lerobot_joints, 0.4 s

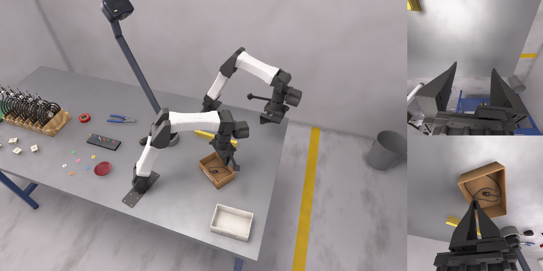R joints 43 28 73 82 84 -107, 365 -47 101, -11 4 -99, -49 -87 2, 7. L joints 1 25 77 79 89 -1, 398 294 111, 0 -1 -100, 2 100 -1, 75. Camera 672 -640 1056, -38 54 -75, 84 53 -5
{"right_j1.pos": 43.3, "right_j2.pos": 28.1, "right_j3.pos": 73.1, "right_j4.pos": 82.1, "right_j5.pos": 84.2, "right_j6.pos": -107.3, "right_grip.pos": 9, "left_j1.pos": 0.7, "left_j2.pos": 24.8, "left_j3.pos": 76.7, "left_j4.pos": 78.7, "left_j5.pos": 89.2, "left_j6.pos": -0.6, "left_grip.pos": 100}

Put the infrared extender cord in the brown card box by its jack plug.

{"right_j1.pos": 41.7, "right_j2.pos": 27.3, "right_j3.pos": 81.7, "right_j4.pos": 77.3, "right_j5.pos": 81.6, "right_j6.pos": -110.1, "right_grip.pos": 0, "left_j1.pos": 0.7, "left_j2.pos": 24.8, "left_j3.pos": 76.7, "left_j4.pos": 78.7, "left_j5.pos": 89.2, "left_j6.pos": -0.6, "left_grip.pos": 100}
